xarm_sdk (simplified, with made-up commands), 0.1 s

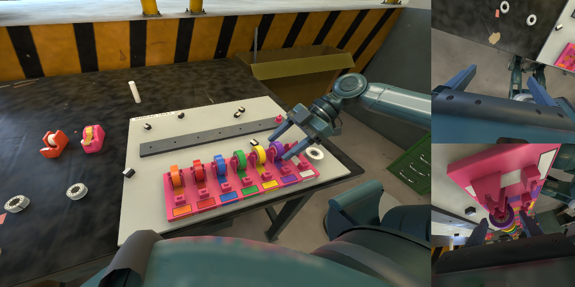R 342 -321 81, 5 69 -73, -99 12 4, 67. L 289 336 312, 0 0 -100, 0 -100 0, 110. Base. Head -22 45. Camera 105 -30 418, 66 -26 -70, -37 -93 0
right.set_servo_cartesian([341.9, -321.2, 81.0, 176.5, 43.3, -99.1])
right.set_gripper_position(520)
left.set_servo_cartesian([289.4, 336.4, 312.2, 180.0, 0.0, 0.0])
left.set_gripper_position(850)
base.move(0.0, 0.0, 0.0)
head.move(-21.8, 44.6)

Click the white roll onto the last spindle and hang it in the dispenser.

right.set_servo_cartesian([340.8, -330.3, 107.0, 160.9, 39.2, -119.9])
left.set_servo_cartesian([289.4, 336.5, 312.2, 180.0, -0.1, 0.0])
base.move(-0.1, -0.1, 0.0)
